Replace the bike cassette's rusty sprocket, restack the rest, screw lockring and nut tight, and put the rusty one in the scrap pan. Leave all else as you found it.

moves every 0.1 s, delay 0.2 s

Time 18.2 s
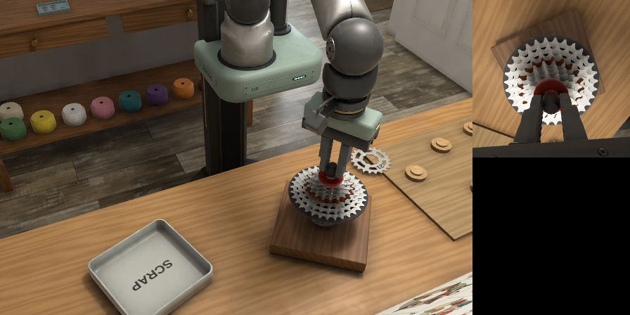C541 R541640399500600500411500545019e523561485

R500500499500445500500
R501500499500445500500
R501500499500445500500
R501500499500445500500
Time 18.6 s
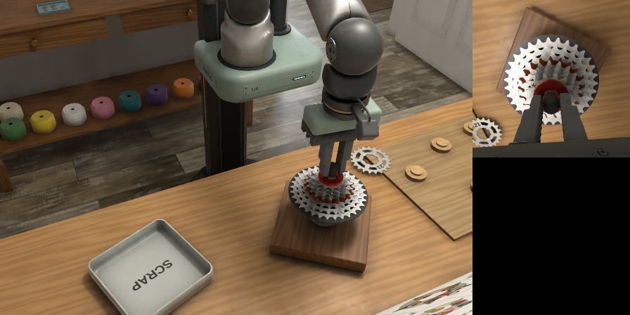C541 R541640399500600500407500463019e518561484

R501500499500444500500e485503495
R501500499500444499500
R501500500500445499500
R501500500500445500500
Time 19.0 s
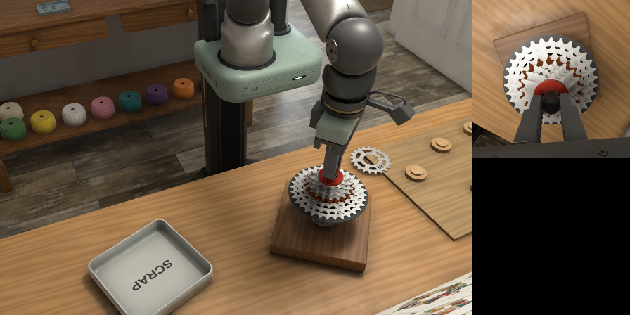C541 R541640399499600500456500410019e513562482

R501500500500445500500
R501500500500445500500
R501500500500446500500
R501500500500451500500
